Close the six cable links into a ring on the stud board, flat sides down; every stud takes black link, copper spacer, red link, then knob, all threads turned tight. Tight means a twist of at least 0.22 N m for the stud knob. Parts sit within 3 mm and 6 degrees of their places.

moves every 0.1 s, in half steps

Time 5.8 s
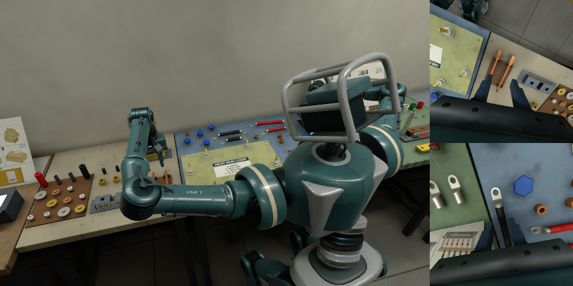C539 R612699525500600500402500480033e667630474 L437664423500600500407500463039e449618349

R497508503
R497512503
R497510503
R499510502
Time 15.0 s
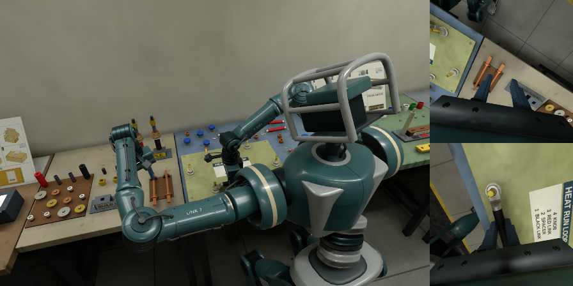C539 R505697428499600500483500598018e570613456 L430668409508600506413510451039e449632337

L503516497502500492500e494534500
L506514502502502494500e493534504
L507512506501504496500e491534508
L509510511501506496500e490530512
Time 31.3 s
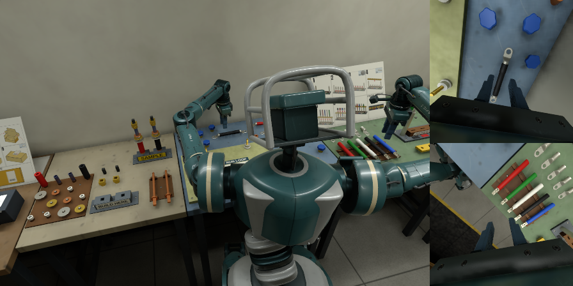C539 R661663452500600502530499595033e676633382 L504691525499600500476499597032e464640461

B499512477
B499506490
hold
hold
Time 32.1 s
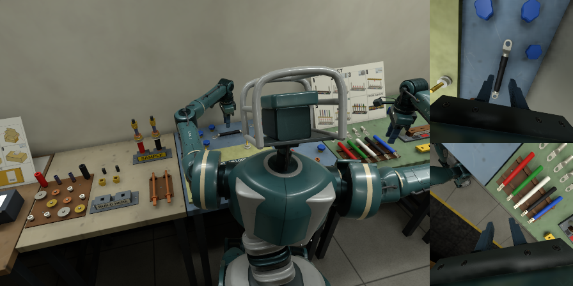C539 R661663447500600501534499594033e673633376 L507691526499600501480499598032e464640464

L506538502
L504542501
L501532502
L499522502
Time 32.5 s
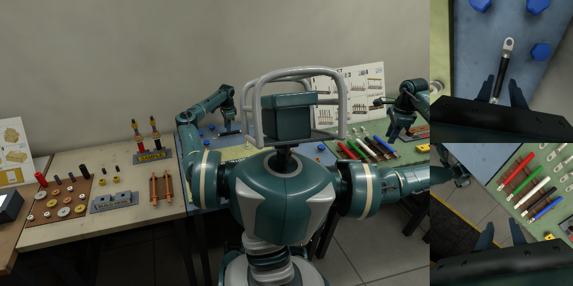C539 R661663447500600501534499594033e673633376 L508699526499600500480499598032e465644464

L500514500
L500508500
L500506500
hold
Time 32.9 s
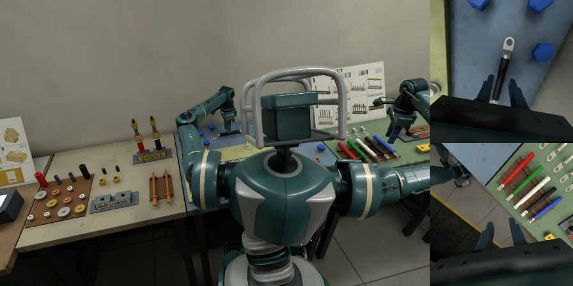C539 R661663447500600501534499594033e673633376 L508700526499600500480499598032e465645464

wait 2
L500502500
L500506500
L501510498
L501510498
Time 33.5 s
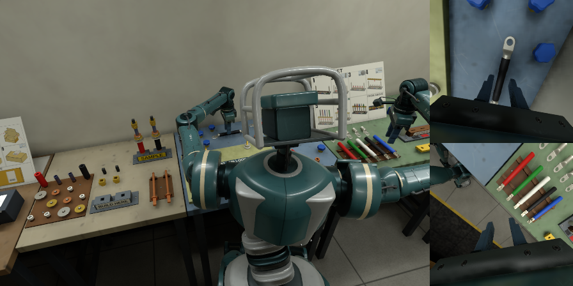C539 R661663447500600501534499594033e673633376 L508702526499600500480499598032e465646464

L500510500
L499510502
L500510500
L498510499
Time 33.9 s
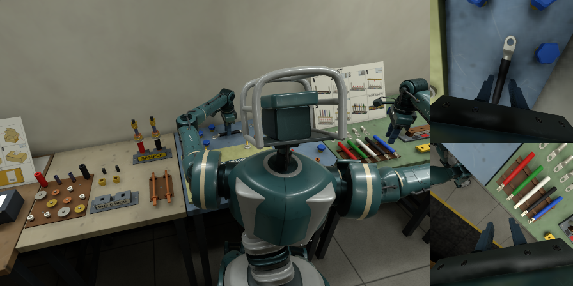C539 R661663447500600501534499594033e673633376 L508704526499600500480499598032e465647464

L498510499
L500512500
hold
L500504500
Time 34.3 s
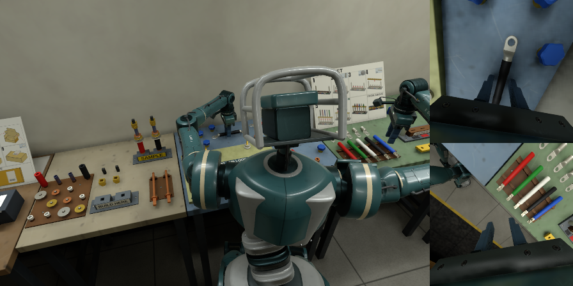C539 R661663447500600501534499594033e673633376 L508706526499600500480499598032e465648464

hold
hold
L500500500500500500476
hold
hold
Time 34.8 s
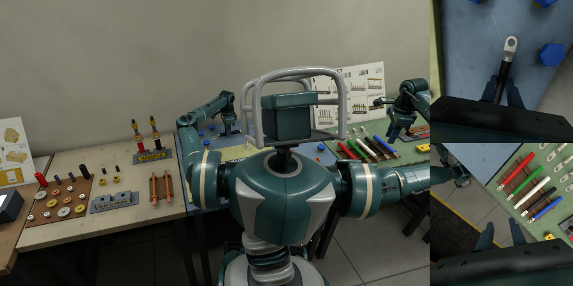C539 R661663447500600501534499594033e673633376 L508706526499600500480499598018e465648464

hold
hold
hold
L500488500
L502468501
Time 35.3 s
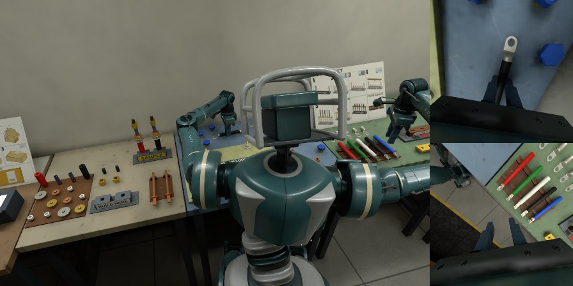C539 R661663447500600501534499594033e673633376 L508706526499600500480499598018e465648464

L508444494501502498500
L518424480499506498500e496458499
L531424459500520500500
L549442433500540500500
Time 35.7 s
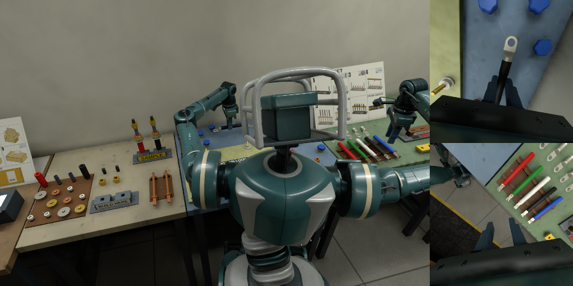C539 R661663447500600501534499594033e673633376 L511692522500600501486499599018e463641464

L563464415500558500500
L567476409500568500500
L571482404498574499500
L571484402498574499500
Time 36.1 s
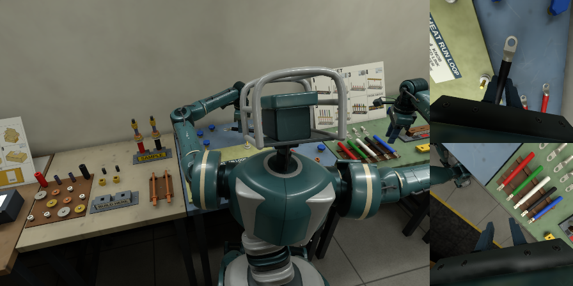C539 R661663447500600501534499594033e673633376 L525686503500600501533499594018e461639463

L573484405500572500500e520486504
L569484410500566500500
L557490421498550499500
L543502440498528499500
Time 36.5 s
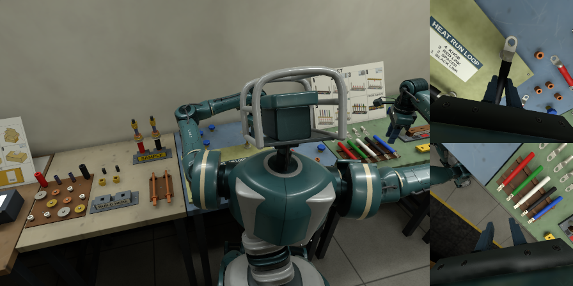C539 R661663447500600501534499594033e673633376 L539683484500600501572500569018e466637464

L528512462500510500500
L513518483500502500500
L504518495
L500514500
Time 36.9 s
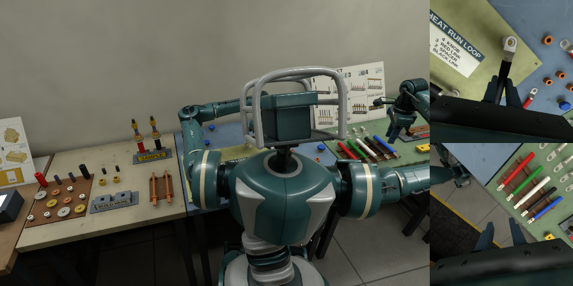C539 R661663447500600501534499594033e673633376 L542686479500600501575500566018e469638465

L500508500
L500504500
L500502500
hold
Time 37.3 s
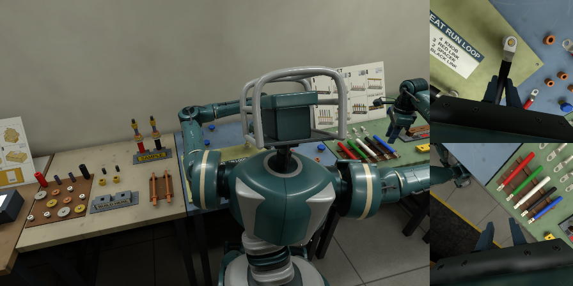C539 R661663447500600501534499594033e673633376 L542688479500600500575500566018e469639465

hold
hold
L500502500
L498506499500502500500
L498508499
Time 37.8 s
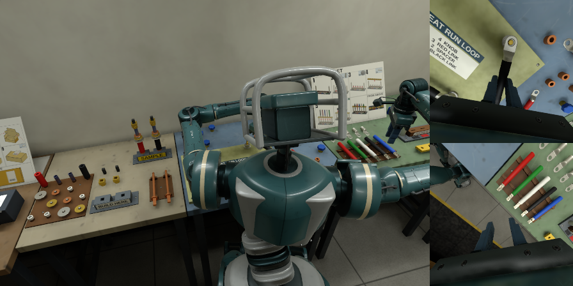C539 R661663447500600501534499594033e673633376 L542689478500600500576500565018e468639465

L498510499
L500510500
L500512500
L500510500
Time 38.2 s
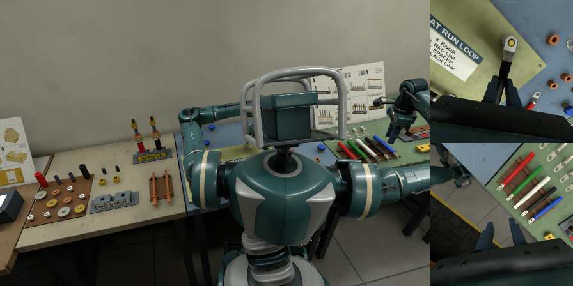C539 R661663447500600501534499594033e673633376 L542691478500600500576500565018e468641465

L500510500
L500510500
L500510500
L500510500
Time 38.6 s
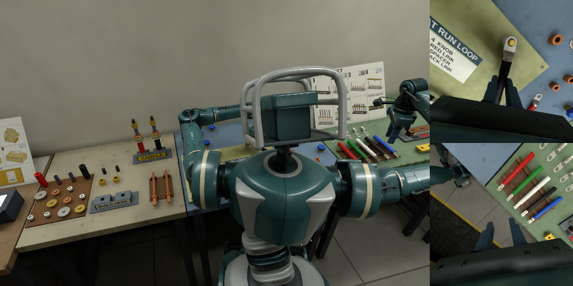C539 R661663447500600501534499594033e673633376 L542694479500600500576500565018e468642465

L500510500
L500510500
L500510500
L501512498
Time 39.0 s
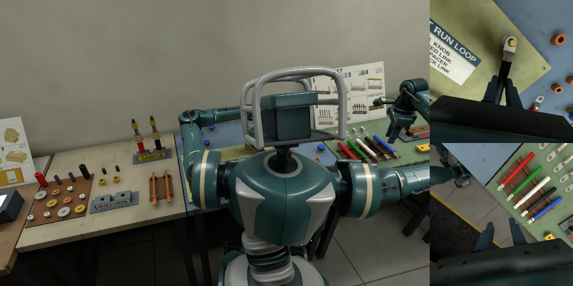C539 R661663447500600501534499594033e673633376 L542696479500600500576500565018e468643465

L501512498
L500508500
hold
hold
L500498500
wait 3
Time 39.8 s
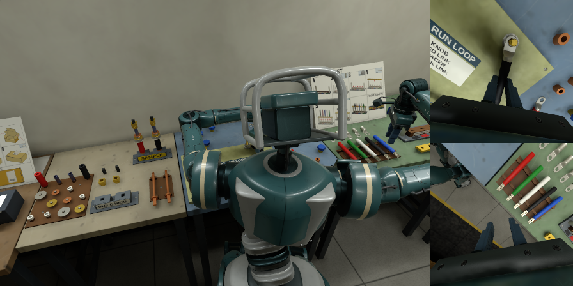C539 R661663447500600501534499594033e673633376 L542697478500600500576500565018e468644465

L500500500500500500518
hold
hold
hold
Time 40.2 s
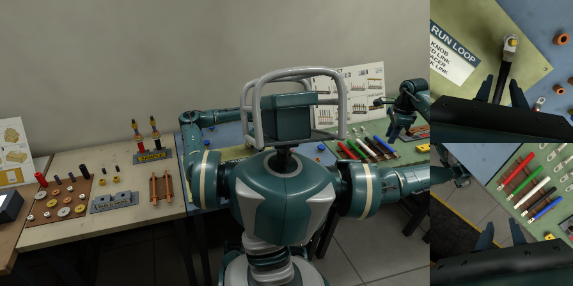C539 R661663447500600501534499594033e673633376 L542697478500600500576500565036e468644465

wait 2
L500492500
L502472501
L510456507
L525454520
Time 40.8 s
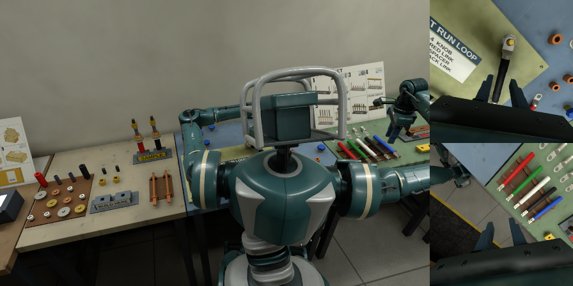C539 R661663447500600501534499594033e673633376 L543692479500600500576500565036e469642465

L545468539
L567500556
L584526567
L591538573
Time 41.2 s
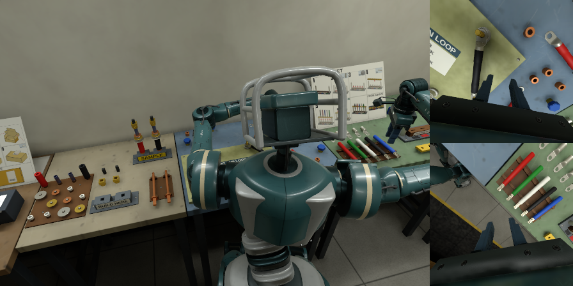C539 R661663447500600501534499594033e673633376 L556691490500600500576500565036e485641466

L586536570
L571530557
L552524543
L531522528
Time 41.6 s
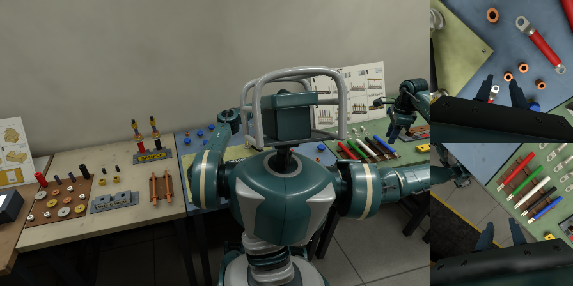C539 R661663447500600501534499594033e673633376 L571697502500600500576501565036e508644462

L516520515
L507516506
L501512502
hold
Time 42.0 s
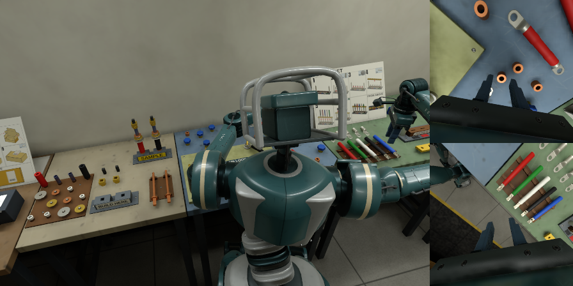C539 R661663447500600501534499594033e673633376 L574700504500600500576500565036e512646461

L500504500
hold
hold
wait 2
L500504500
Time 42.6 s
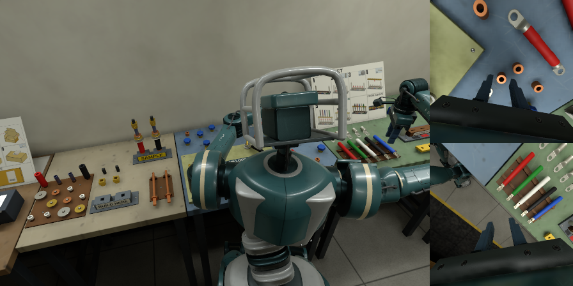C539 R661663447500600501534499594033e673633376 L574701504500600501576500565036e512646461

L500510500
L500512500
L500510500
L500510500
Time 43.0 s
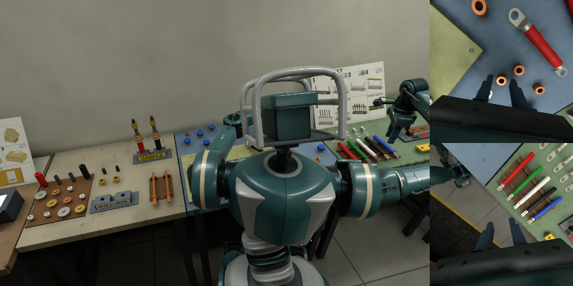C539 R661663447500600501534499594033e673633376 L574703504500600500576500565036e512647461

L500510500
L500510500
L500508500
hold
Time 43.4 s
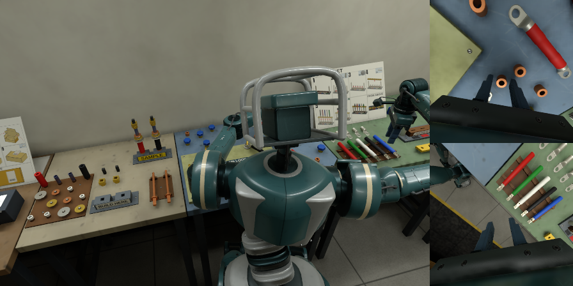C539 R661663447500600501534499594033e673633376 L574705504500600500576500565036e512649461

L500502500
hold
hold
L500500500500500500475
hold
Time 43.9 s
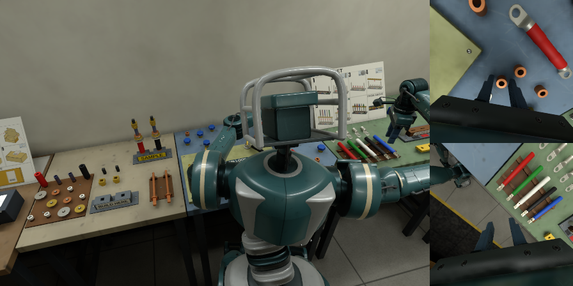C539 R661663447500600501534499594033e673633376 L574705504500600501576500565027e512649461

hold
hold
hold
hold
L498492499
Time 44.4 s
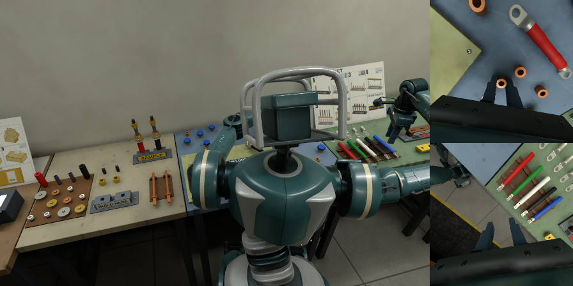C539 R661663447500600501534499594033e673633376 L574705504500600500576500565019e512649461

L495474496e490480505
Re500496500 L480458492e467470513
L448454486
L416458481498500499500
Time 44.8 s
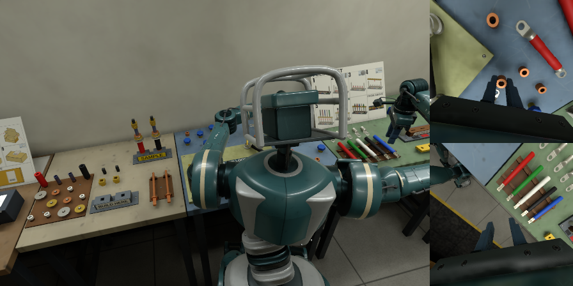C539 R661663447500600501534499594033e673633376 L566697502500600501576499565019e504644464

L395458475
L387458472e372482509
L383458471e375478498
L393462474e392484491
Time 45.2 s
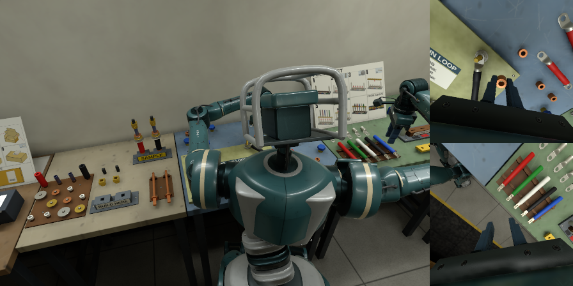C539 R661663447500600501534499594033e673633376 L542689496500600501576499565019e477640466

L412470480e411488484
L436482485
L459494490
L476502495
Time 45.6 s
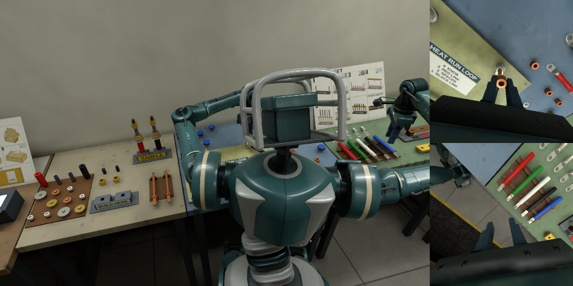C539 R661663447500600501534499594033e673633376 L530685493500600500576500565019e462639463

L490508499
L498510499
L500508500
hold
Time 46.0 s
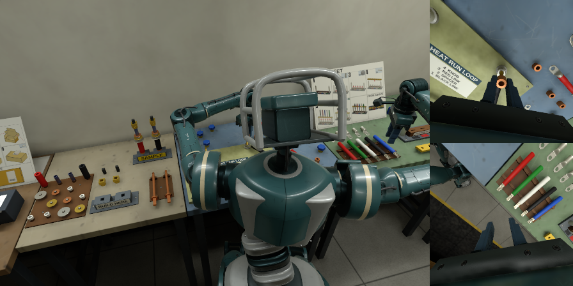C539 R661663447500600501534499594033e673633376 L530687493500600500576500565019e461640463

hold
L500500500
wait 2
L500502500
L500506500
L500508500
L500510500
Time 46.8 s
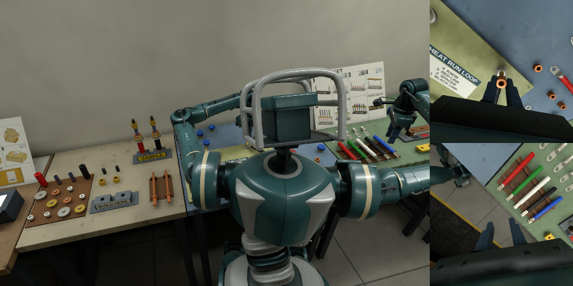C539 R661663447500600501534499594033e673633376 L529688493500600500576500565019e461640463

L500510500
L500510500
L500510500
L500512500
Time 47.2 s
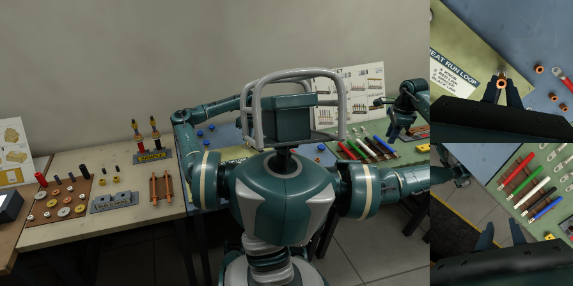C539 R661663447500600501534499594033e673633376 L530690493500600500576500565019e461641463

L500512500
L500510500
L500510500
L500510500
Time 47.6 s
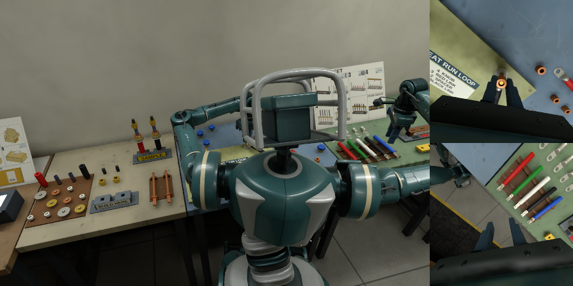C539 R661663447500600501534499594033e673633376 L530693493500600500576500565019e461643463

L500510500
L500510500
L500510500
L500510500
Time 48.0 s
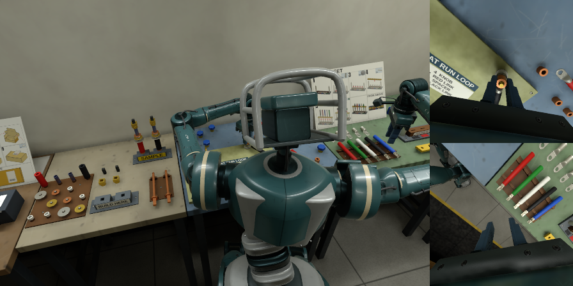C539 R661663447500600501534499594033e673633376 L530695493500600500576500565019e461644463

L500510500
hold
hold
L500502500500498500516
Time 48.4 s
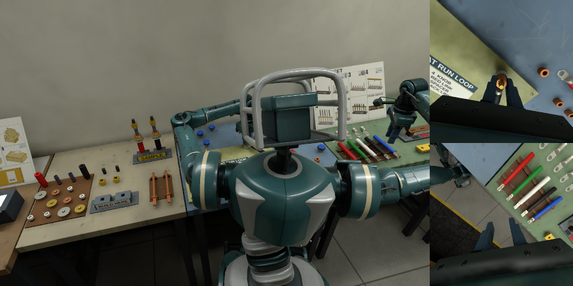C539 R661663447500600501534499594033e673633376 L530696493500600500576500565019e460644463

hold
L500500500500500500500
hold
L500498500
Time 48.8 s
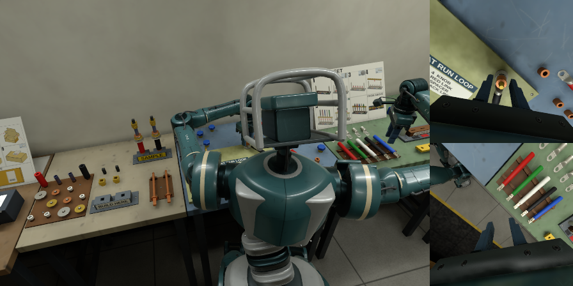C539 R661663447500600501534499594033e673633376 L530696493500600500575500566035e460645463

L500482500
L501460502
L512448516500484500500
L522452532500464500500e537472509
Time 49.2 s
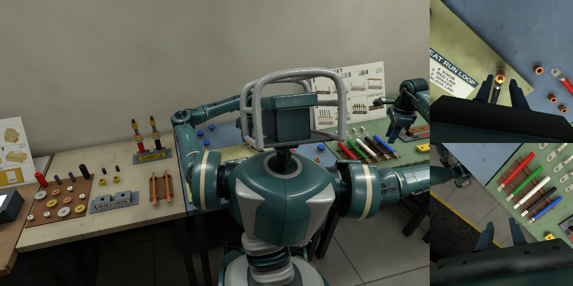C539 R661663447500600501534499594033e673633376 L530689494500600500573500569035e462642464

L529470542500442500500e545476509
L530492547500424500500e548486508
L531506551500414500500
L531510551500410500500
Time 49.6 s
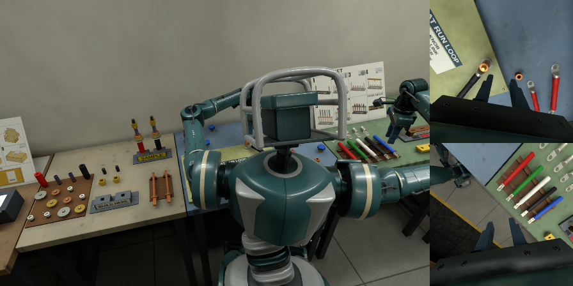C539 R661663447500600501534499594033e673633376 L537686504500600500529500596035e473638465

L529518548500410500500
L528528546500412500500
L523540536502436501500
L515552525502466501500
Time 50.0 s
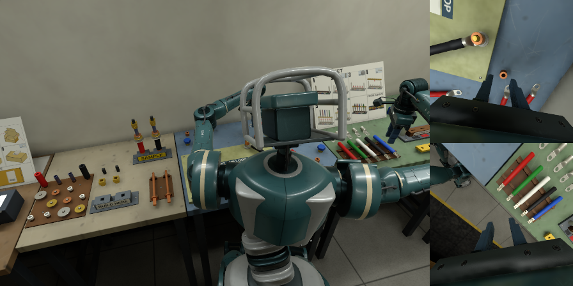C539 R661663447500600501534499594033e673633376 L543692513500600500470500595035e484641466

L508548515500486500500
L503534505e506510500
L500520500
L500512500
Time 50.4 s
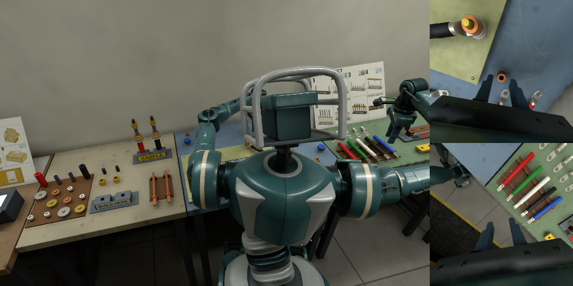C539 R661663447500600501534499594033e673633376 L544700515500600500464500593035e487645466

L500508500
L500506500
hold
hold
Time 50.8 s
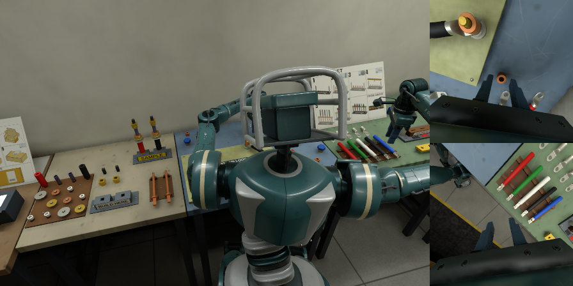C539 R661663447500600501534499594033e673633376 L544701515500600500464500593035e487645466

hold
L500500500500496500500
L500504500500488500500
L500510500500480500500
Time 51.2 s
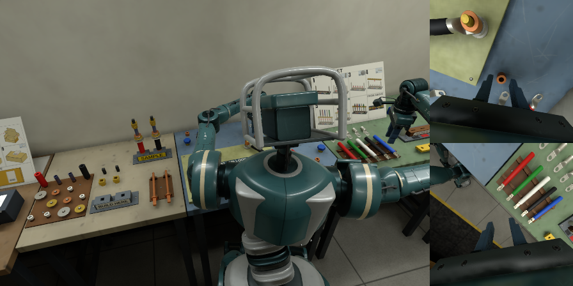C539 R661663447500600501534499594033e673633376 L544702515500600500459500591035e487646466

L500512500500478500500
L500510500500480500500
L500508500
L500510500
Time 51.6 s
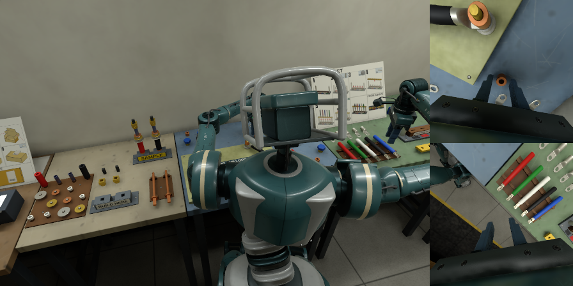C539 R661663447500600501534499594033e673633376 L544704515500600500449500586035e487647466

L500510500
L500510500
hold
hold
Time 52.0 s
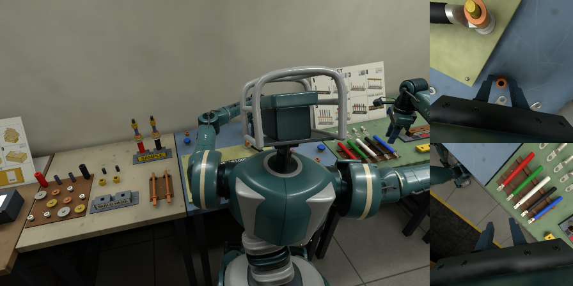C539 R661663447500600501534499594033e673633376 L544705515500600500449500586035e487648466

hold
L500500500500500500475
hold
hold
hold
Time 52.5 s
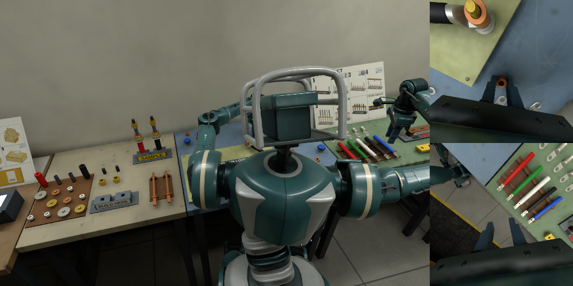C539 R661663447500600501534499594033e673633376 L544705515500600500449500586021e487648466

hold
hold
L499492498
L497470495
L486454490
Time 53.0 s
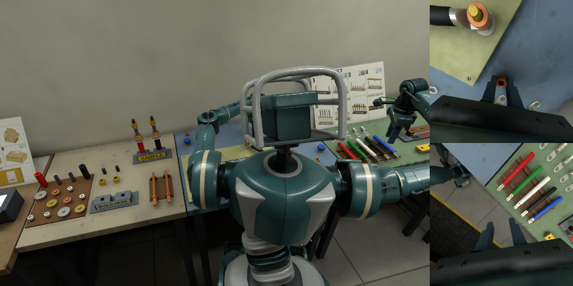C539 R661663447500600501534499594033e673633376 L543703515500600500449500586020e486647466

L463450476500498500500
L436458462500496500500e410476494
L409468450500492500500e384476484
L392476442498490499500
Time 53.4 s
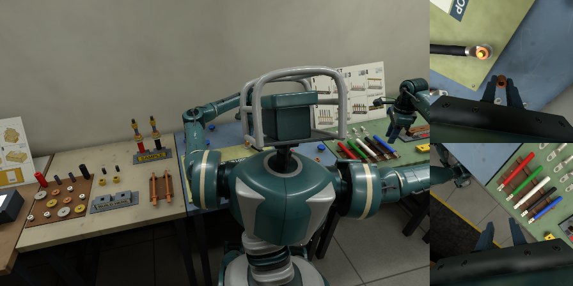C539 R661663447500600501534499594033e673633376 L531694508500600501447499584020e468642465

L387478439498488501500
L387478437498488501500
L387478437498488499500
L387478439498490499500
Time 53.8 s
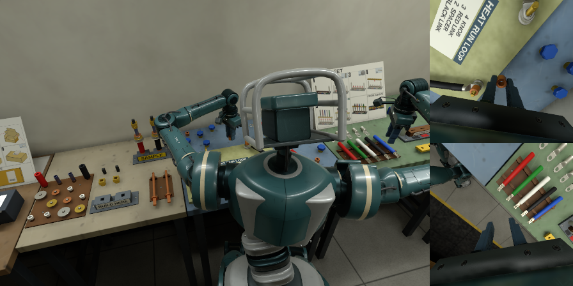C539 R661663447500600501534499594033e673633376 L507689495500600500439500580020e443641455

L389480439499490502500e401496426
L398482444499490502500e416496427
L416484454e434498434
L439492467498496499500e455500449
